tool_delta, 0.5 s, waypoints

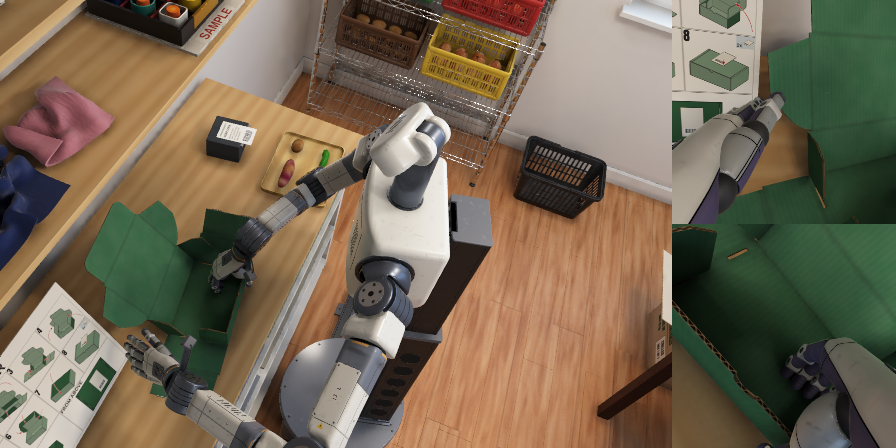R -57 1486 883, 29 96 2, -95 29 -11, 65, tips 15 9 124, 21 91 125, 4 87 126, -13 83 122, -28 85 109. L -184 1399 648, 20 69 69, 98 -10 -19, 30, tips 56 -104 74, 27 -145 95, 4 -153 102, -18 -144 98, -40 -123 85. Base. Camera 2366, 12 79 60, 99 -15 0

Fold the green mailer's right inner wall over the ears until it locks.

R499498513506499500497t500501500i500496501m500500500r500500500l500500500 L490489527502555495499t500500500i500500501m500500500r500499500l500500500 B500500500
